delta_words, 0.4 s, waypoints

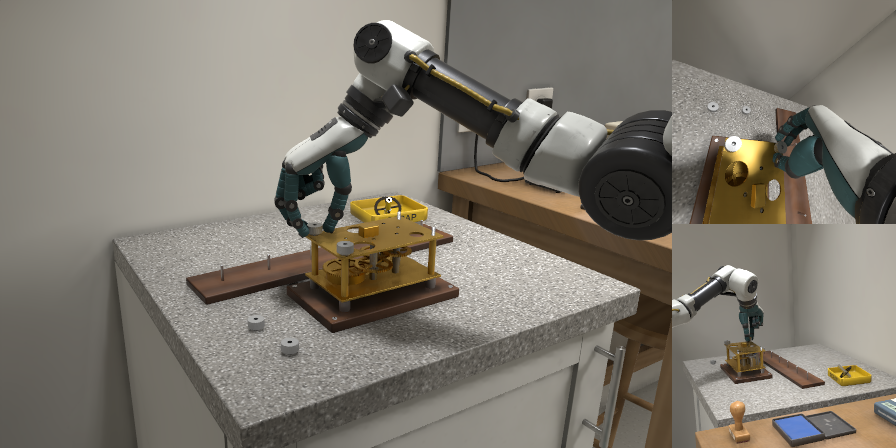R -25 252 736, 1 100 1, -99 1 -10, 18, tips 15 31 124, 24 63 126, 6 63 125, -10 43 56, -22 41 51. Base. Camera 1227, 0 32 95, 100 0 0

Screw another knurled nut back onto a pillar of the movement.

R left 1 up 1 away 1 tipnear 1 ccw 39 close 5t500503501i500497500m500497501r500497510l501498508 B500500500
